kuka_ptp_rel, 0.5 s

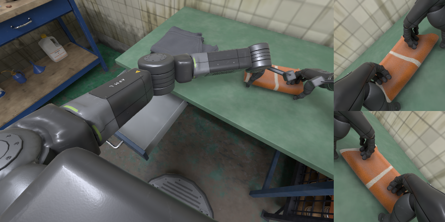R joints 97 42 -115 71 93 -26 9, 663 -255 844, 11 5 -99, 92 39 12, 57, tips 15 11 124, 21 83 125, 4 83 125, -12 84 121, -28 86 110. L joints 78 -2 -79 55 39 -56 48, 654 -98 844, 12 -4 -99, -95 29 -12, 58, tips 15 -10 124, 21 -83 125, 4 -83 125, -12 -83 121, -27 -85 110. Torso joints 250. Base. Head 26 54. Camera 96 29 1324, 46 25 -85, 43 -90 -4

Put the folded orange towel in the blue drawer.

R: PTP_REL {A1 -0.48, A2 -0.15, A3 0.05, A4 -0.28, A5 -0.09, A6 0.31, A7 -0.06}
R: GRIP(58.0)
L: PTP_REL {A1 -0.38, A2 -0.35, A3 -0.06, A4 -0.92, A5 -0.17, A6 0.66, A7 -0.23}
L: GRIP(57.9)
L: SET_index({index_x 0.0, index_y 0.2, index_z 1.0})
L: SET_middle({middle_x -1.0, middle_y -0.8, middle_z -0.1})
